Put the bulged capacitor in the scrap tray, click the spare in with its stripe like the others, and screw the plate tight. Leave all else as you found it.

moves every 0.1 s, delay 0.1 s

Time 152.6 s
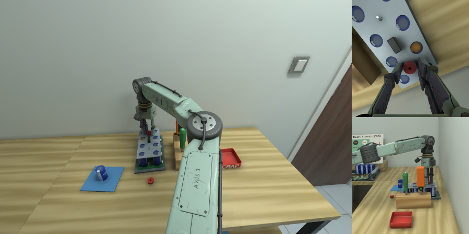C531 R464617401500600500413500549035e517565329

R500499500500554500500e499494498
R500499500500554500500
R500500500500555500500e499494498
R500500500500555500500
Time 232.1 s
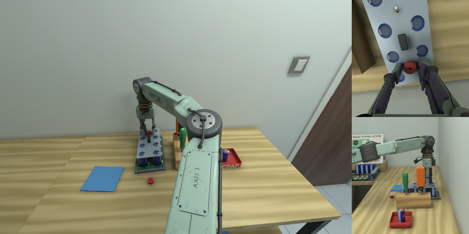C531 R464617401500600500400500499035e517564328

R500500501500445500500e499503501
R500500500500446500500
R500500500500446500500
R500501500500446500500e501503500
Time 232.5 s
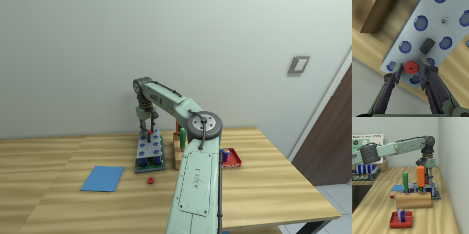C531 R464617401500600500432500426035e517566329

R500500500500445500500
R500499500500447500500
R500500500500445500500e500504501
R500501500500446500500
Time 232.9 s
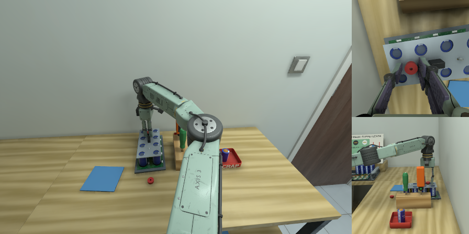C531 R464617401500600500518500402035e517568330

R500500500500447500500
R500500500500446500500e501504500
R500500500501446500500
R500500500500446500500e500502500
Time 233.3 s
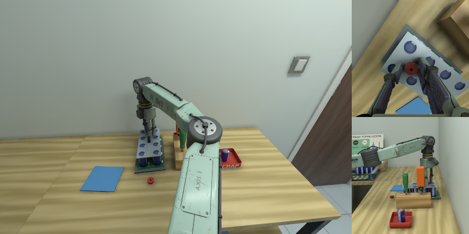C531 R464618401500600500583500445035e518570330

R500501500500445500500
R499500500500446500500e500501500
R500500500500450500482
R500499500500467500500
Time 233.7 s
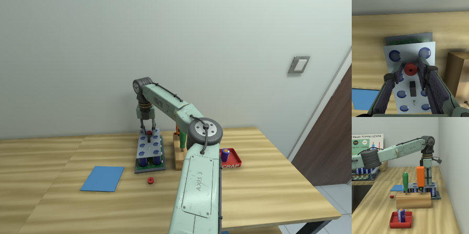C531 R464618401500600500597500523035e518571330

R500500500500487500500
R500500500
R500500500500499500500
hold
